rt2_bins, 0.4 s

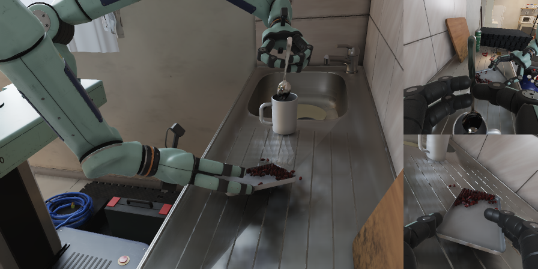R 692 -32 43, 70 53 -48, 70 -63 33, 86, tips 0 -59 176, 15 31 176, -15 67 177. L 786 262 200, 20 -92 -33, -96 -25 10, 0, tips 0 13 159, 15 -8 160, -15 -8 160. Camera 865 -605 469, -32 82 -47, 94 31 -11

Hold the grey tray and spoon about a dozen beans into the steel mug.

0 128 128 128 128 128 128 137 128 128 128 128 128 128 128 128 128 133 89 141 175 133 137 254 128 128 128 128 128 128 128 128 128
